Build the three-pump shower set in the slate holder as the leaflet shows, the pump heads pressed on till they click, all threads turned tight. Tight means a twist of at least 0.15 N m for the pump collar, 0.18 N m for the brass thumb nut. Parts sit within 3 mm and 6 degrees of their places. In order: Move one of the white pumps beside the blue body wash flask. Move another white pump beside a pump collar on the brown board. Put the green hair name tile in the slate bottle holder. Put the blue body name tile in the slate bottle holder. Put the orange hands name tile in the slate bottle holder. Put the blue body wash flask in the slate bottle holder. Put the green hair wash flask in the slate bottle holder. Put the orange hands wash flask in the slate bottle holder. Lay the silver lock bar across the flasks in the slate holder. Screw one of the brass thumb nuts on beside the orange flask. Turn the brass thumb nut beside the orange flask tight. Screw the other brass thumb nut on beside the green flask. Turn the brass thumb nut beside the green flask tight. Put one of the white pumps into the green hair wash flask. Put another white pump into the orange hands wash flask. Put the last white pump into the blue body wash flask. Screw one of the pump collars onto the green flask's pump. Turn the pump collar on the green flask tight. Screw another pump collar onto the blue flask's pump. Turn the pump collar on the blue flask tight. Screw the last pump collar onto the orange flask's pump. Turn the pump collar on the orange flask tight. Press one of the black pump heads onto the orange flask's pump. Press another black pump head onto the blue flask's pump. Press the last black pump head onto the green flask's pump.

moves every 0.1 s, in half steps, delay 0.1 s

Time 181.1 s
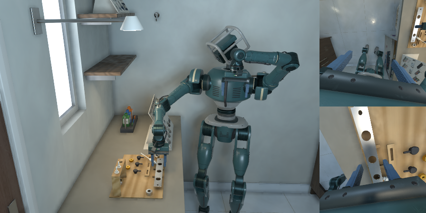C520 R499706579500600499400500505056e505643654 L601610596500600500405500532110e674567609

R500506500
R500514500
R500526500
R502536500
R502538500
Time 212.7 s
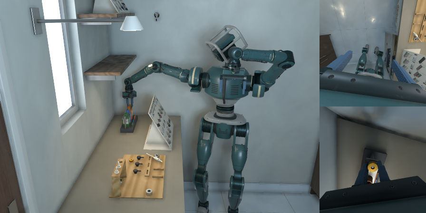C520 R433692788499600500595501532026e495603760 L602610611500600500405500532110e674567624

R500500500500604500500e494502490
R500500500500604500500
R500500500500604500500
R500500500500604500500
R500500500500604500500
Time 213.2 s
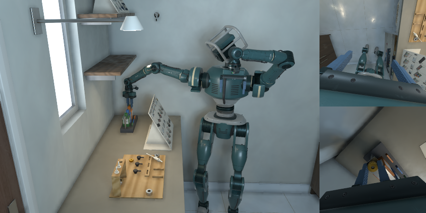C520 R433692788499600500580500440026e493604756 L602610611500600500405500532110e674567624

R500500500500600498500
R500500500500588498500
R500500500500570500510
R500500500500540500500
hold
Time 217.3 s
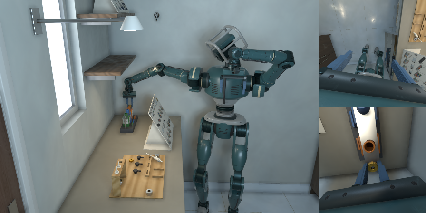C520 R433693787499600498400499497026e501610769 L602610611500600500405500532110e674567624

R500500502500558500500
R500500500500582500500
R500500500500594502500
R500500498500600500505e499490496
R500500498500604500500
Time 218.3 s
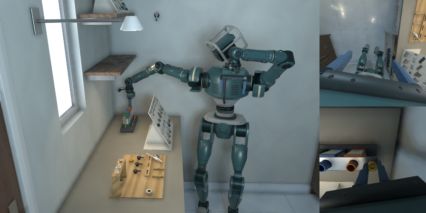C520 R434693788498600499491501600024e499606766 L602610611500600500405500532110e674567624

R498500500500604500500
R498500500500604500500
R498500500500604500500
R498500500500604500500
R498500500502604500500
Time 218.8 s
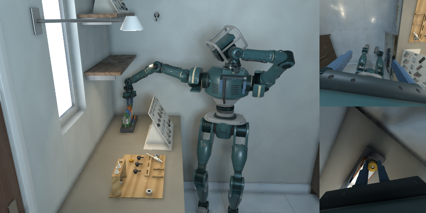C520 R433692787499600500577501564024e496604761 L602610611500600500405500532110e674567624

R498500500502604500500e492500490
R500500500500604500500
R500500500500604500500
R500500500500604500500
R500500500500604500500
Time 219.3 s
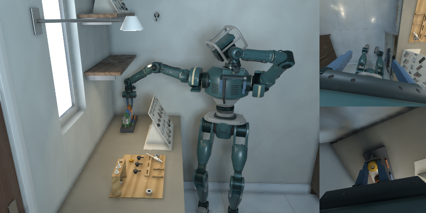C520 R433692787499600500596501473024e494603758 L602610611500600500405500532110e674567624

R500500500500602500500
R500500500500602500500
R500500500500600500500
R500500500500588500500
R500500500500570500511
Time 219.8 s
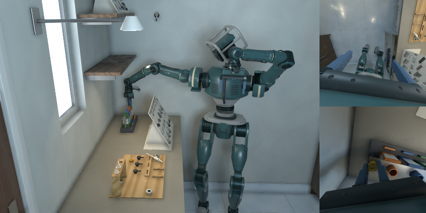C520 R433692787500600500534500406024e491604754 L602610611500600500405500532110e674567624

R500500500500540500500
hold
hold
R500500500500496500500
R500500500500474500500
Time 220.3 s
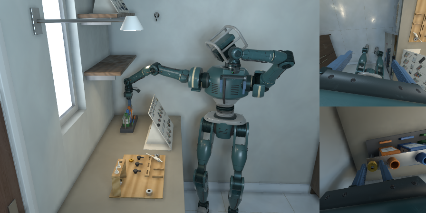C520 R433692787500600499501499400035e491605753 L602610611500600500405500532110e674567624

R500500500500446500500
R500500500500420500500
R500500500500404500500e510496517
R500500500500400500500
R500500500500398500500
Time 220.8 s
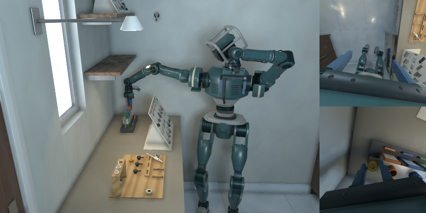C520 R433692787500600500553500415035e492604755 L602610611500600500405500532110e674567624

R500500500500396500500
R500500500500396500500
R500500500500396500500
R500500500500398500500
R500500500500396500500
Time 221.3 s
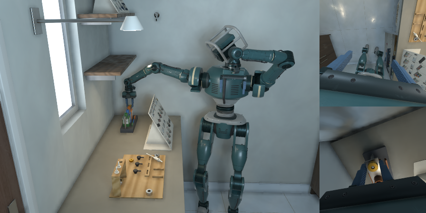C520 R433693787499600500600501495035e494604758 L602610611500600500405500532110e674567624

R500500500500396500500
R502500500500396500500
R502500500500398500500
R500500500500398500500e513508522
R498500500500396500500
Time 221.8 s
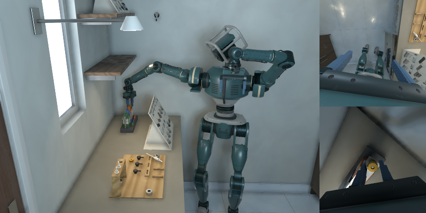C520 R433693788498600500562501579035e496604762 L602610611500600500405500532110e674567624

R500500502500396500500
R500500500500398500500
R500500500500398500500
R500500500500396500500
R500500500500396500500
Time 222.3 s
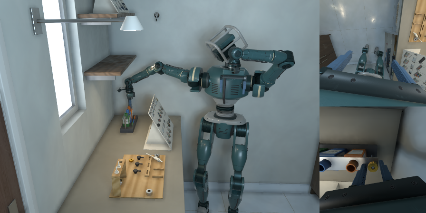C520 R433693787498600499471500596035e499606767 L602610611500600500405500532110e674567624

R500500500500396500500
R500500500500398500500
R500500500500400500500
R500500500500414500500
R500500500500432500495
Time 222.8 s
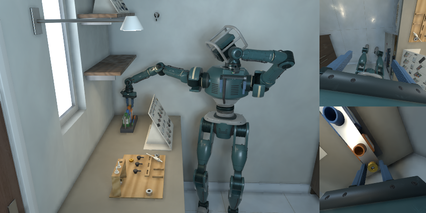C520 R433693787498600498405499531035e501609769 L602610611500600500405500532110e674567624

R500500500500460498500
R500500500500486498495
R500500500500498500500
R500500500500500500495
hold
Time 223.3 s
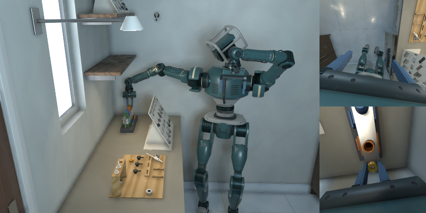C520 R433693787499600498400499499026e501610769 L602610611500600500405500532110e674567624

hold
hold
R500500500500526500505
R500500500500552500500
R500500500500574500500
R500500500500588502500
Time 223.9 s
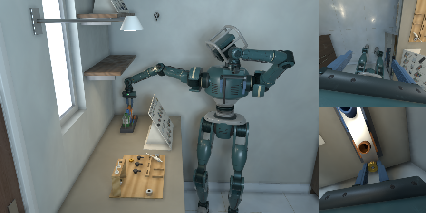C520 R433693787499600498403500524025e501610769 L602610611500600500405500532110e674567624

R500500500500596500500
R500500500500598500500
R500500500500596500500
R500500500500596500500e498492493
R500500500500596500500
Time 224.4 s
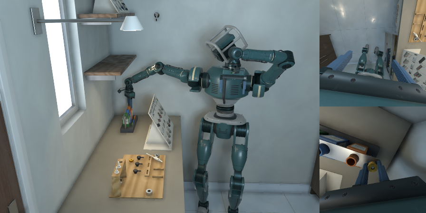C520 R433693788498600499457500590024e499607767 L602610611500600500405500532110e674567624

R500500500500596500500
R500500500500598500500
R500500500500598500500
R500500500500596500500
R500500498500596500500
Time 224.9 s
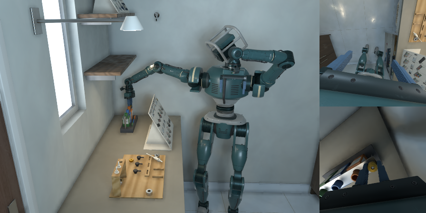C520 R433693788498600500544501590024e497605764 L602610611500600500405500532110e674567624

R500500498500598500500
R500500498500594500500
R500500498500580500500
R500500498500564500511
R500500498500536500500
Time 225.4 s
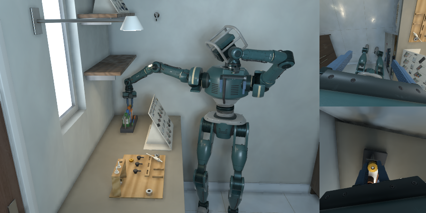C520 R433693788498600500596501529024e495603760 L602610611500600500405500532110e674567624

R500500500500512500500
hold
R500500500500496500500
R500500500500476498500
R500500500500452500500e507504514
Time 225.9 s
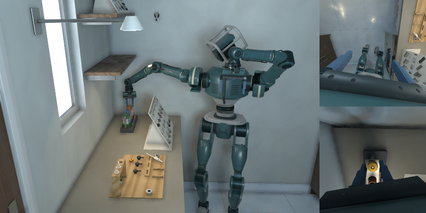C520 R433693787499600500598501521035e494603759 L602610611500600500405500532110e674567624

R500500500500428500500
R500500500500414500500
R500498500500422500500
R500500500500438500495
R500500500500464500500
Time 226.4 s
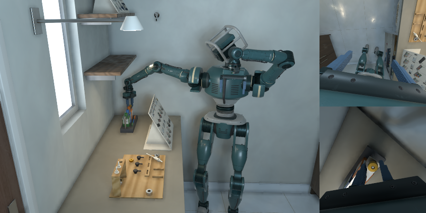C520 R433693787498600500564501576035e496604762 L602610611500600500405500532110e674567624

hold
R500498500500500500495
hold
R500500500500500500495
hold
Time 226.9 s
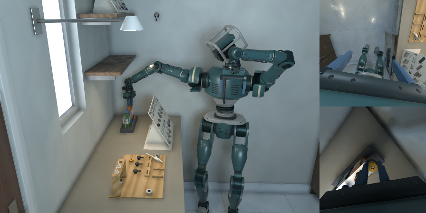C520 R433693788498600500556501583025e497604763 L602610611500600500405500532110e674567624

R500500500500500500495
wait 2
R500500500500526500500
R498500500500552500500
R498500500500574500500
R498500500500586500500
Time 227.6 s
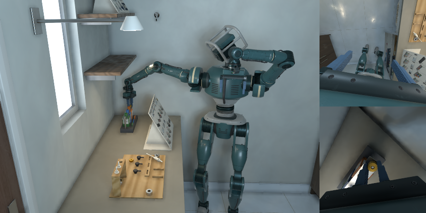C520 R433693788499600500571501571024e496604762 L602610611500600500405500532110e674567624

R500500500500580500500
R500500500500568500500
R500500500500560500500
R500500500500556500500
R500500500500554500500
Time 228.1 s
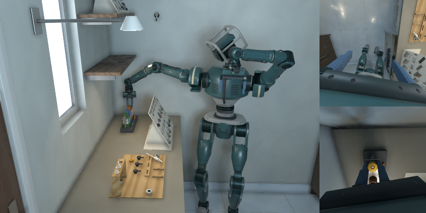C520 R433693787499600500599501510024e494604759 L602610611500600500405500532110e674567624

R500500500500554500500
R500500500500546500500
R500500500500536500500
R500500500502520500500
R500500500502508500500
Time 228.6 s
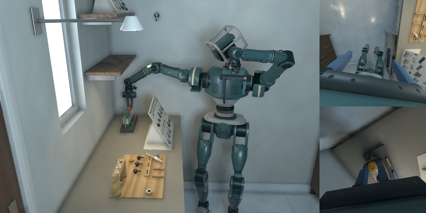C520 R433693787500600500594500467024e493604757 L602610611500600500405500532110e674567624

R500500500500502500500
hold
hold
R500500500500514500500
R500500500500528500500
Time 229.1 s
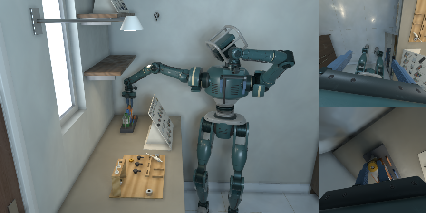C520 R433693787499600501593501463024e493604757 L602610611500600500405500532110e674567624

R500500500500536500500
R500500500500534500500
R500500500500522500500
hold
hold
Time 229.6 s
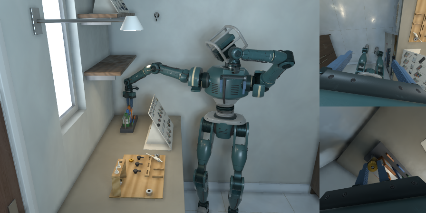C520 R433693787500600500582501442025e492604756 L602610611500600500405500532110e674567624

R500500500500516500500
R500500500500530500500
R500500500500536500500
R500500500500534500505e503500503
R500500500500522500500
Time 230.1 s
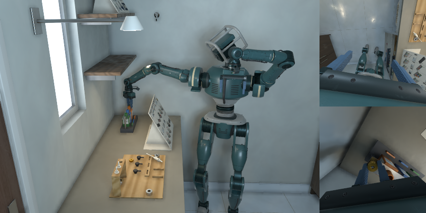C520 R433693787500600500569500427026e492604755 L602610611500600500405500532110e674567624

hold
hold
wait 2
R500500500500502500513
hold
R500500500500500500500
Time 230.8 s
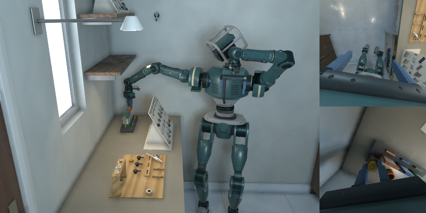C520 R433693787500600500564500423031e492604756 L602610611500600500405500532110e674567624

hold
R500494500500500500503
R500488500
R501476496500498500500
R503462486500492500500
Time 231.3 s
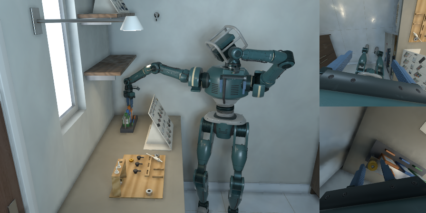C520 R433691787500600500564500423042e492603756 L602610611500600500405500532110e674567624

R509454463500480500500
R516452434498466500500
R521458406498452500500
R523468390500444500500
R526480383500440500500
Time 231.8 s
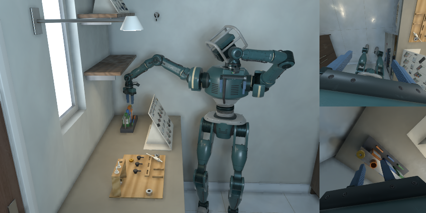C520 R436680774499600500580500441042e497587754 L602610611500600500405500532110e674567624

R527490381498440500500
R527498381498438500500
R527500381499438498500
R527502381499440498500e500486482
R526508385498442500500
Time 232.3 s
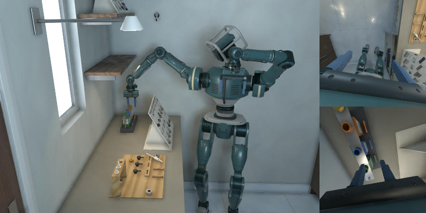C520 R443677742499600500600501494042e501575747 L602610611500600500405500532110e674567624

R523526398498448500500
R518552418498456500500
R513576439498468500500
R510592457498478500500
R507584471500486500500
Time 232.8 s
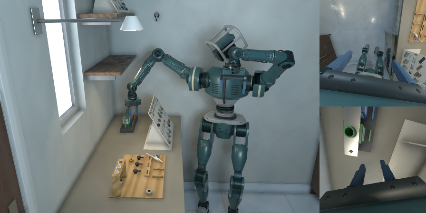C520 R449688717500600500593500538042e495579741 L602610611500600500405500532110e674567624

R505562481500492502500
R500534490500496502500
R501512496
hold
hold
